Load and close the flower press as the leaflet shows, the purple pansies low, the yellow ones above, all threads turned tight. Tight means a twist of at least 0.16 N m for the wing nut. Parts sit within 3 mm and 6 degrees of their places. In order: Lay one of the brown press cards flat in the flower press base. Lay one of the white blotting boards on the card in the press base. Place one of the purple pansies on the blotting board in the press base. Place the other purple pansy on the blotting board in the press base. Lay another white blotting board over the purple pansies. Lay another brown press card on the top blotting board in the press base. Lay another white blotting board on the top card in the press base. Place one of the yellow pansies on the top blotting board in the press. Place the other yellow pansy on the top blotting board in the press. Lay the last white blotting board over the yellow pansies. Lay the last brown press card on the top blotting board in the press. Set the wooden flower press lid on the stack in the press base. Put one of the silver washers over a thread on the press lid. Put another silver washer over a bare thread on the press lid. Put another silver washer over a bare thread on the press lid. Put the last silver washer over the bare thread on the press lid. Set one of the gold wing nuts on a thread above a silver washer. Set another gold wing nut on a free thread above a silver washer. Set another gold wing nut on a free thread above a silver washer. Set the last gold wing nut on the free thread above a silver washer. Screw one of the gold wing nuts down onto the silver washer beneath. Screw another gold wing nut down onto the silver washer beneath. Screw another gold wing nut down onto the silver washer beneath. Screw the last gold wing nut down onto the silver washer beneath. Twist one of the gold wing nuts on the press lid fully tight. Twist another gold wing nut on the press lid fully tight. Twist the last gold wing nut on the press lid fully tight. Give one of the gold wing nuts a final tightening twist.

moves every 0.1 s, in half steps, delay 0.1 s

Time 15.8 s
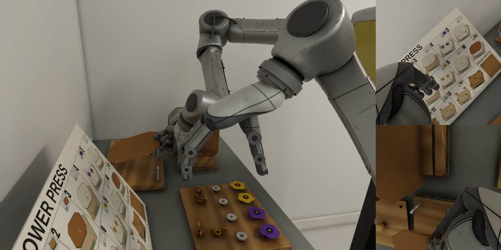C519 R478579436415523548528596503000t517544634i518558635m507549568r489547560e526492476 L517550339500600500600500504104t509510633i525388635m506387635r489387631e573556279

Rt502518493
Rt502518492
Rt502518492
Rt502519492
R502502502t502519493
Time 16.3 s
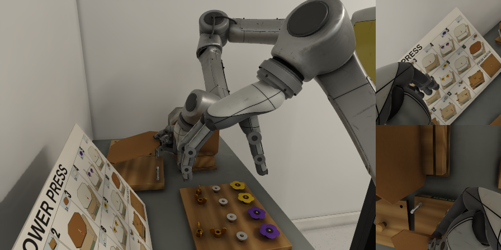C519 R478579436415523548528596503000t517544634i518558635m507549568r489547560e526492476 L517550339500600500600500504104t509510633i525388635m506387635r489387631e573556279

R504516504498502502500
R504532506496502506500
R504556504496502506500
R502572502499500508500
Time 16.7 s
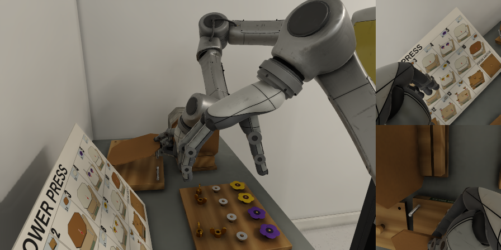C519 R478584437415521549525597502000t517544634i518558635m507549568r489547560e525498475 L517550339500600500600500504104t509510633i525388635m506387635r489387631e573556279

R504572502499498510500
R506560502497498514500
R508544501497500514500e503544490
R506528502499500512500e501528486
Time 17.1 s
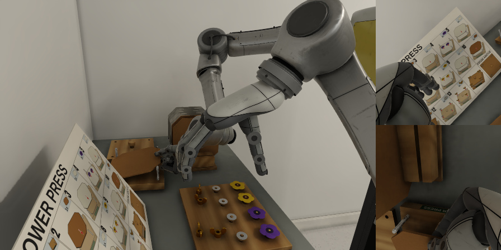C519 R478598437414515549518598500000t517544634i518558635m507549568r489547560e526510473 L517550339500600500600500504104t509510633i525388635m506387635r489387631e573556279

R504512500e502514496
Re502510502
hold
hold
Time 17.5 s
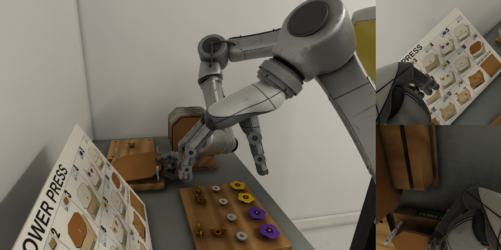C519 R479601436413512549514599500000t517544634i518558635m507548567r489547560e526512473 L517550339500600500600500504104t509510633i525388635m506387635r489387631e573555279

R498498504
R496498504
hold
hold
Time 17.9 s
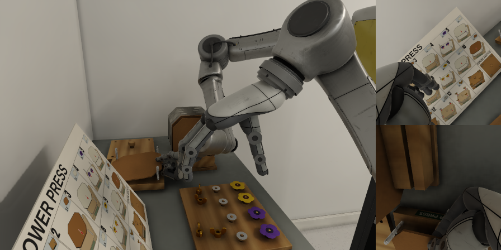C519 R479601437413512548514599500000t517544634i518558635m507548567r489547560e526512473 L517550339500600500600500504104t509510633i525388635m506387635r489387631e573555279

R498496502t502514495i502487495
R498494502t501505498i501495498
R498492502t500499500i500501500
R500492502
R506494502
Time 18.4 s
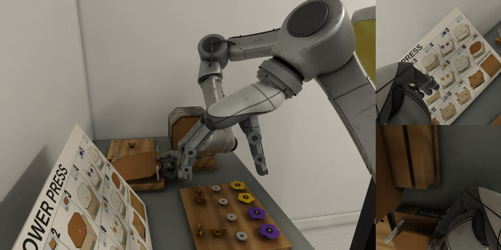C519 R478600437413512548514599500000t517542634i518560635m507548567r489547560e526511473 L517550339500600500600500504104t509510633i525388635m506387635r489387631e573555279

R512496503t500499500i500501500
R524498504t500497500i500503500
R536500505t499496499i499504499
R543500507t500498500
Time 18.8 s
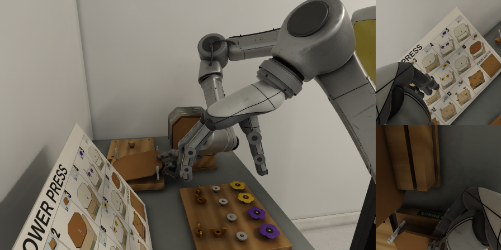C519 R482600437413512549514599500000t517540634i518562635m507549567r489547560e526511474 L517550339500600500600500504104t509510633i525388635m506387635r489387631e573555279

R541494507t500498500i500501500m500499502r500499502
R534480506i500500501m500499505r500498505e498484504
R526464504i500500501r500499506
R516456501t500499500m500499508r500499506
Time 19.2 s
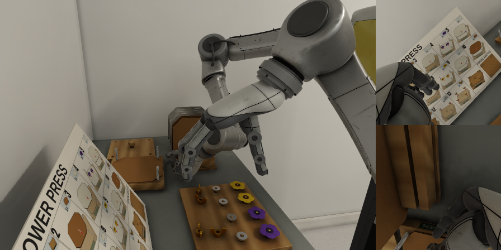C519 R489597438413512548514599500002t516537634i517564635m507547571r489545564e526508476 L517550339500600500600500504104t509510633i525388635m506387635r489387631e573556279

R510456501498502500500r500499505
R506458506496508494500i500501500m499501504r500498504
R505462508491514487500m499500502
R503458510487520481500m500500502
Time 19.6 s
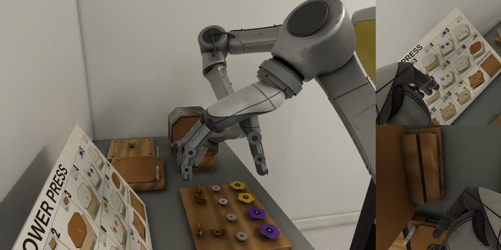C519 R491589439415516551517599497003t516537634i517565636m507547578r489543570e526501480 L517550339500600500600500504104t509510633i525388635m506387635r489387631e573556279

R505454510482522477500m500500502
R505452512480524475500
R503450512482526475500
R503452512482524475500
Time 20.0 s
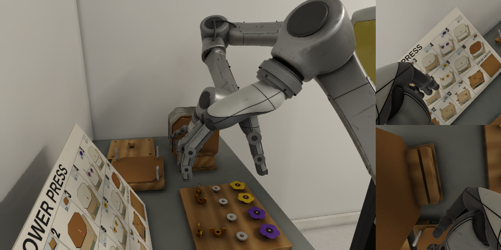C519 R492580441429536560531593481003t516537634i517565636m507547580r489543571e529491487 L517550339500600500600500504104t509510633i525388635m506387635r489387631e573556279

R501452512482524475500
R501452514482526475500
R501452514482526475500
R503454514482524475500
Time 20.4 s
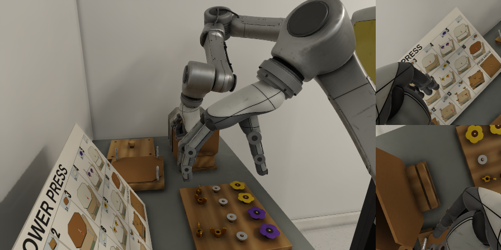C519 R493571444448556565542583463003t516537634i517565636m507547580r489543571e532484493 L517550339500600500600500504104t509510633i525388635m506387635r489387631e573556279

R503454516480524475500
R503456518480526475500
R503462520482526475500
R504466524484524475500e511488517
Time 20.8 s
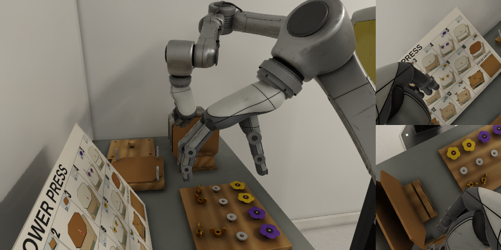C519 R495563447471572563548568444003t516537634i517565636m507547580r489543571e536480499 L517550339500600500600500504104t509510633i525388635m506387635r489387631e573556279

R506468526482524475500
R508472528482524475500
R510478531482524475500
R511482535482524475500
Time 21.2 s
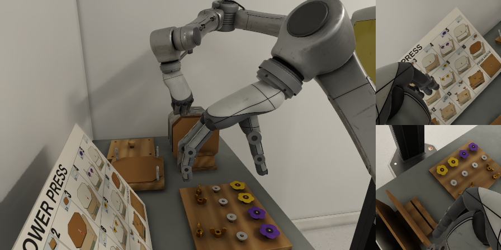C519 R497557452496583555547551428003t516537634i517565636m507547580r489543571e539478505 L517550339500600500600500504104t509510633i525388635m506387635r489387631e573556279

R511486537482524475500
R515490539482524475500
R515494541482524475500
R515498543482524473500
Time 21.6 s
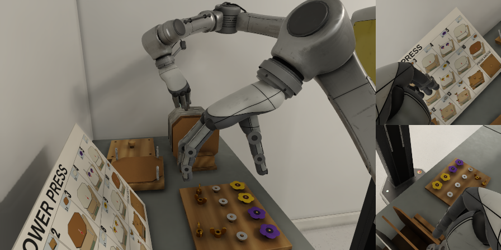C519 R500555459520588542541532414003t516537634i517565636m507547580r489543571e543481511 L517550339500600500600500504104t509510633i525388635m506387635r489387631e573556279

R515500545482524473500
R517500545484524475500e514518521
R517500543484524475500e511518517
R517500541484522477500e509520515
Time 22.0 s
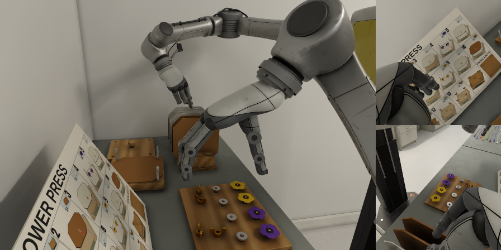C519 R504555468542587525529513405003t516537634i517565636m507547580r489543571e547485517 L517550339500600500600500504104t509510633i525388635m506387635r489387631e573555279

R515502535487518481500
R510504525491514487500
R507506516493508490500
R506504506
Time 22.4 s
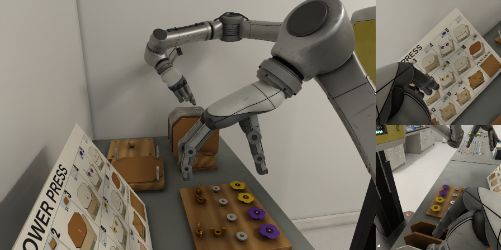C519 R507556474555583511518501402003t516537634i517565636m507547580r489543571e549489520 L517550339500600500600500504104t509510633i525388635m506387635r489387631e573556279

hold
hold
hold
hold
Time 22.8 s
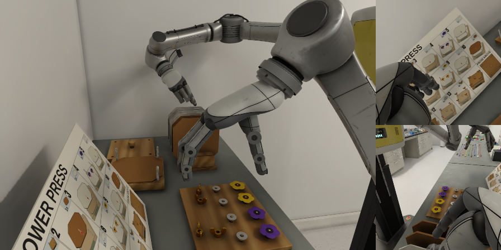C519 R507556474556582510518500402003t516537634i517565636m507547580r489543571e549489520 L517550339500600500600500504104t509510633i525388635m506387635r489387631e573556279

hold
R502498498
R504498496
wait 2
R502498500
R502500500
R502514498500502500500
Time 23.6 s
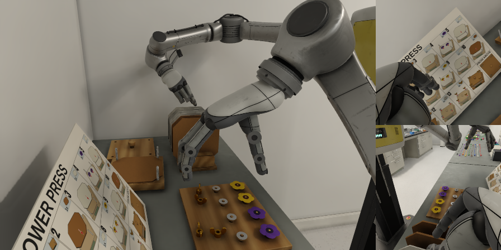C519 R507556474556582510518500402003t516537634i517565636m507547580r489543571e549489520 L517550339500600500600500504104t509510633i525388635m506387635r489387631e573556279

R502528496
R504540496
R504544496
R504542498
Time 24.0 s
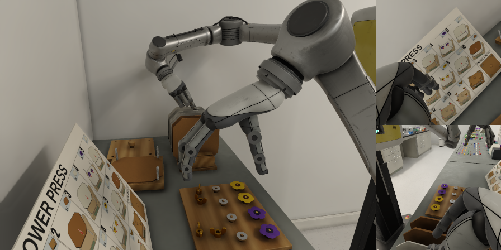C519 R507563473557582510517500401003t516537634i517565636m507547580r489543571e548494519 L517550339500600500600500504104t509510633i525388635m506387635r489387631e573556279

R502530498
R502516500
hold
hold
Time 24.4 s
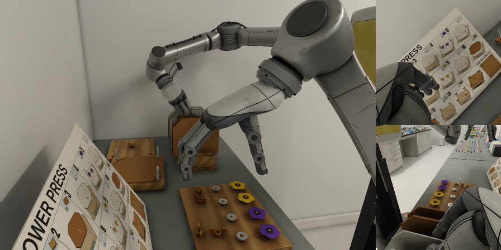C519 R507569473557582510517500401003t516537634i517565636m507547580r489543571e547496519 L517550339500600500600500504104t509510633i525388635m506387635r489387631e573556279

Rr500501501
Ri500498500
Rt500504501i500495500
Ri500495500
Rt501505500i501494500
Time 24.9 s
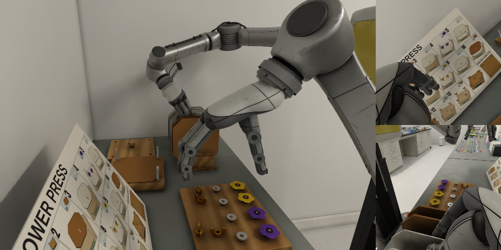C519 R507569473556582510517500401000t516538635i517562636m507547580r489544571e547496519 L517550339500600500600500504104t509510633i525388635m506387635r489387631e573556279

Rt501506500i501494500
Rt500502499i500497499
R504496498t501507498i501493498m500500499r500500499e491498493
R504480498t501512495i502488495m500500497r500500497e496486494
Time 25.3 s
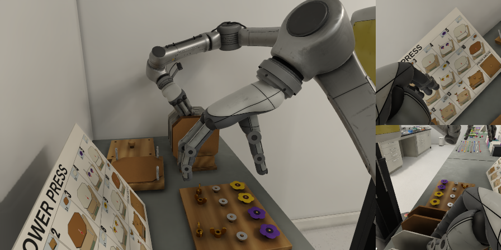C519 R507568473556582510517500401000t517542635i518558636m507547580r489544571e547496519 L517550339500600500600500504104t509510633i525388635m506387635r489387631e573555279

R502460498t502516494i503485494m500500496r500500497
R498436498t501511496i502490496r500500497
R492418499t500506498i500494498m500500497r500500497
R475404494t500506498m500500497r500500497e489464481
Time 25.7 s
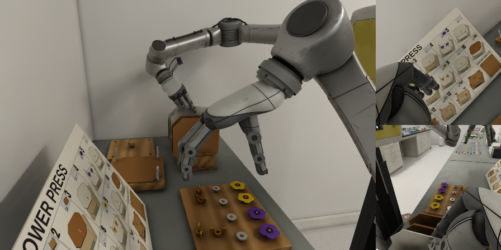C519 R507559473556582510517500401000t517544634i519557636m507547576r489544567e548490520 L517550339500600500600500504104t509510633i525388635m506387635r489387631e574555279

R459398491t500506498m500500497r500500497e475464464
R453396487t500508498i501492497m500500497r500501497e469466454
R459394483502496502500t501510497i502490496m500500497r500501497e471462452
R484396477507490508500t501511496i502489495m500500497e488452467
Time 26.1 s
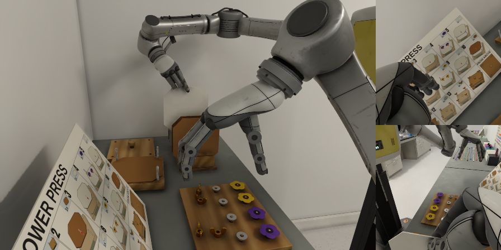C519 R498538471556582510517500401000t517543634i518557636m507547572r489544563e544481513 L517550339500600500600500504104t509510633i525388635m506387635r489387631e573555279

R516400469511484515500t501513495i502488495m500501497r500501498e503442486
R550422464515478519500t501511496i502489496
R569446461518474523500t500509497i501491497r499501499
R571466455518474523500t500510497i502489496r499501499
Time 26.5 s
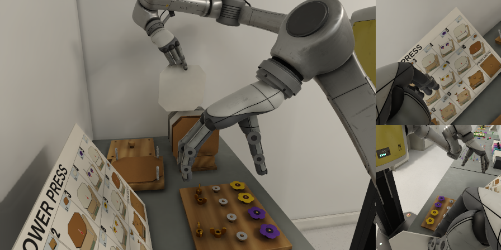C519 R502520465544586524529512405000t517544634i518557635m507548568r489545561e549469514 L517550339500600500600500504104t509510633i525388635m506387635r489387631e573556279

R561476450518474523500t500512496i502487495
R540482439518474523500t501514495i503486494e496466478
R521488432516474523500t501514495i503485494e481468459
R503496426516472523500t500512495i502488495
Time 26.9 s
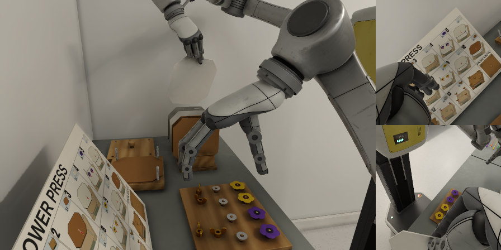C519 R512515455522588543543530415000t517544634i519557635m507548568r488546560e549461511 L517550339500600500600500504104t509510633i525388635m506387635r489387631e573555279

R489504425518472523500t500507497i500493497m500500499
R479518433518474523500t500506498i500494498
R474534446516474525500t500508498i501492498
R471548462516474525500t500510497i501491497
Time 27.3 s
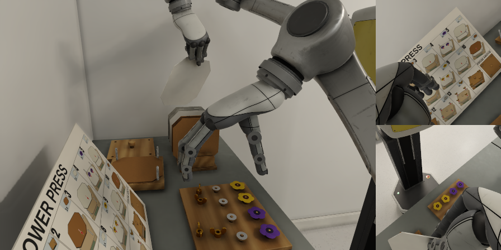C519 R507518441498583556552548430000t517543634i518557635m507548568r488546560e541460498 L517550339500600500600500504104t509510633i525388635m506387635r489387631e573555279

R472558474516472525500t501511496i502489495e471516456
R473568484516472525500t501513495i502488495e475520464
R471574490518472525500t501515494i503487494
R472580498518474525500t501515494i502486494
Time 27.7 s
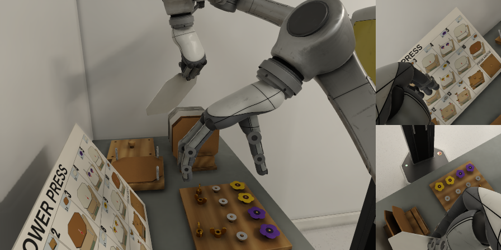C519 R500530435473573563554566448000t517544634i518557635m507548567r488546560e536464490 L517550339500600500600500504104t509510633i525388635m506387635r489387631e573556279

R472584502516472525500t501514495
R472586506516472525500t501514495i502485494
R472588506518472525500t501514495
R470586506518472525500t501514495e480548477
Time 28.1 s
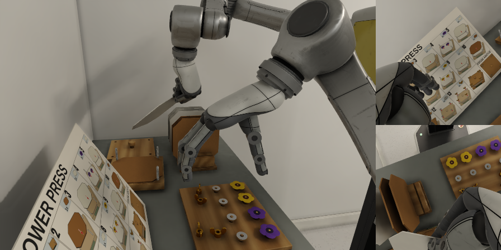C519 R492547435449558564550580467000t517544634i518557635m507548567r488546560e531473486 L517550339500600500600500504104t509510633i525388635m506387635r489387631e573556279

R470588506516472525500t501515495
R471588508516472523500t501515495
R471588508518472523500t501515494
R472582508516474523500t501514494
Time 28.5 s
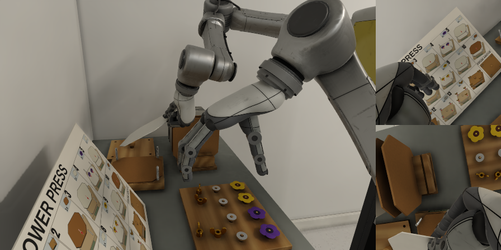C519 R484565435429539558540591487000t517544634i518557635m507548567r488546560e527485481 L517550339500600500600500504104t509510633i525388635m506387635r489387631e573556279

R476574508514476521500t501514495
R483556509511482515500t501514495
R488538507507488510500t501514495
R496518504t501515494
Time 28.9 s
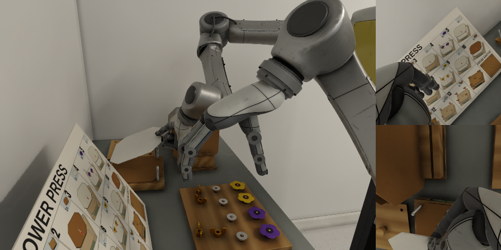C519 R479578436417524550529596502000t517544634i518557635m507548567r488546560e526495478 L517550339500600500600500504104t509510633i525388635m506387635r489387631e573556279

R500506504500498502500t500510496i501490496
R502498504t500506498i500494498
R502498504t500506498m500500501r500500501
Rt500507498
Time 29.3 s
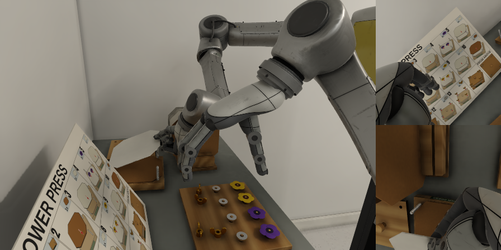C519 R478579436415523548527596502000t517543634i518557635m507548567r488546560e526495478 L517550339500600500600500504104t509510633i525388635m506387635r489387631e573556279

Rt500507498m500500502
R500498504t500507498
Rt500507498i501494498
R500498504t500507498
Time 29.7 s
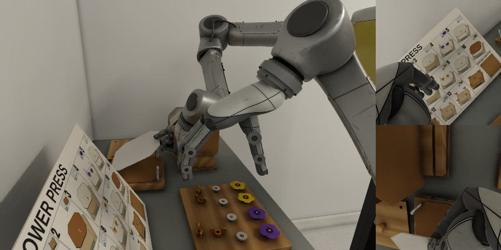C519 R478579436416523548528596502000t517543634i518557635m507548569r488546561e526495479 L517550339500600500600500504104t509510633i525388635m506387635r489387631e573556279

Rt500507498
Rt500507498
Rt500507498
R504500502498500504500t500507498
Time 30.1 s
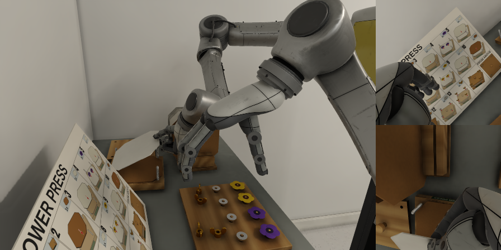C519 R478579437416523548528596502000t517543634i518557635m507548569r488546561e526495479 L517550339500600500600500504104t509510633i525388635m506387635r489387631e573556279

R504504502497500508500t500507498
R504508502495500512500t500507498
R502508502493500515500t500507498
R502510502493500517500t500507497
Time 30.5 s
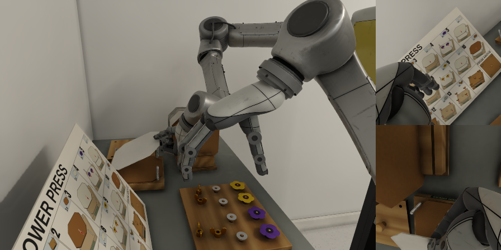C519 R478580437414519548521598500000t517543635i518557635m507548569r488546561e527498480 L517550339500600500600500504104t509510633i525388635m506387635r489387631e573556279

R504512502493500517500t500507497
R504522500493500517500t500507498e500526496
R504540500493500515500t500507498
R502558500495500512500t500508498
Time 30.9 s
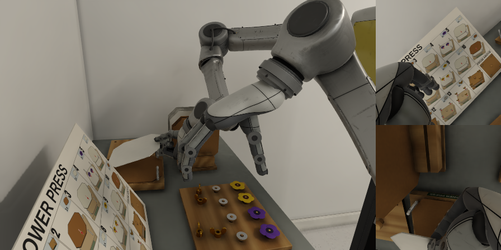C519 R478584437413511548510599495000t517543634i518557635m507548569r488546561e527504480 L517550339500600500600500504104t509510633i525388635m506387635r489387631e573556279

R502568502497500512500t500508497
R504562502499500512500t500508497
R504544502499498510500t500510497i502492497m500500499
R504524500499498508500t499508498i501493498
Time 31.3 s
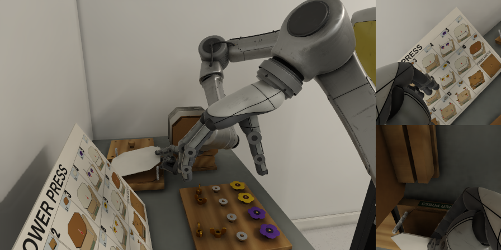C519 R478597437412504548501600493000t517543634i518557635m507548569r488546561e528516478 L517550339500600500600500504104t509510633i525388635m506387635r489387631e573556279

R504510502t500507498i501494498
Rt500508497
Rt500510497i501492497
Rt500511496i501490496
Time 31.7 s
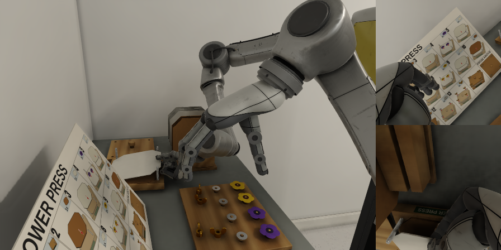C519 R479599437412502547499600492000t517543634i518557636m507548568r488546561e528517478 L517550339500600500600500504104t509510633i525388635m506387635r489387631e573556279

Rt500511496r500500499
Rt500511496m500501500
R502498500t500511496
Rt500511496
